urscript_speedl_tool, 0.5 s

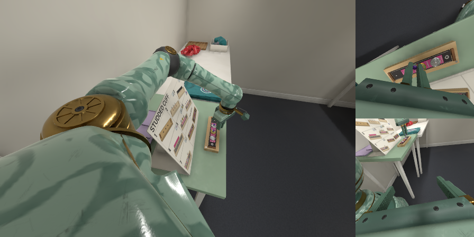R 287 498 -165, -4 42 91, 100 -3 6, 110. L 221 502 448, 2 100 5, -79 4 -61, 12. Base. Head 60 45. Camera 569, 0 70 71, 100 0 0

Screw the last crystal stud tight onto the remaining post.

speedl(in_tool([0.000, 0.000, 0.000, 0.00, 0.00, 0.00]), a=5) # right
rq_move(0) # right
speedl(in_tool([0.012, 0.012, 0.002, -0.01, 0.01, 0.03]), a=5) # left
rq_move(255) # left
set_base([0.000, 0.000, 0.000])
set_head([0.00, 0.00])
